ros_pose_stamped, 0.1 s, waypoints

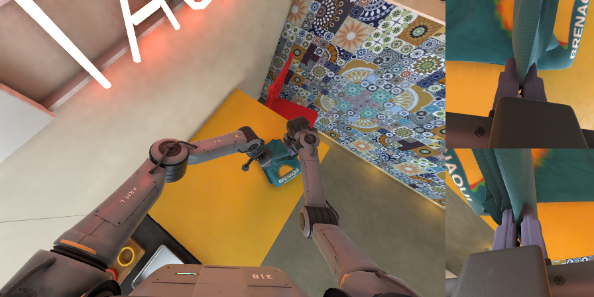R 472 -344 918, -22 -24 -94, 85 43 -31, 10. L 411 -214 916, -9 -47 -88, -85 -43 31, 9. Base. Camera 212 2 1725, 31 1 -95, 3 -100 0
right_pose: {position: {x: 0.4721, y: -0.3445, z: 0.9178}, orientation: {x: -0.509, y: -0.845, z: 0.164, w: 0.032}}
right_gripper: {position: 0.0095}
left_pose: {position: {x: 0.4105, y: -0.2143, z: 0.9163}, orientation: {x: 0.841, y: -0.480, z: 0.083, w: 0.234}}
left_gripper: {position: 0.0085}
base: {forward: 0.0000, left: 0.0000, turn_left: 0.000}

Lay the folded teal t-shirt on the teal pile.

right_pose: {position: {x: 0.4814, y: -0.3395, z: 0.9073}, orientation: {x: -0.507, y: -0.846, z: 0.163, w: 0.028}}
right_gripper: {position: 0.0081}
left_pose: {position: {x: 0.4193, y: -0.2087, z: 0.9047}, orientation: {x: 0.840, y: -0.480, z: 0.087, w: 0.235}}
left_gripper: {position: 0.0060}
base: {forward: -0.0001, left: -0.0001, turn_left: 0.000}
